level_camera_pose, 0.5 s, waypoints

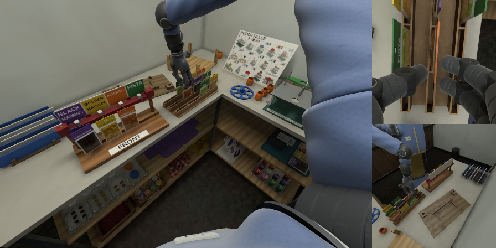R -15 490 762, 15 98 13, 71 -1 -71, 14, tips 0 -19 176, 15 17 178, -15 17 178. Base. Camera 635, 0 74 68, 100 0 0
R496622440515598513571499429014t500500500i500500500m500500500 B500500500

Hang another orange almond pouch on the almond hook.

R497625440515598513571499429013t500501500i500499500m500498500
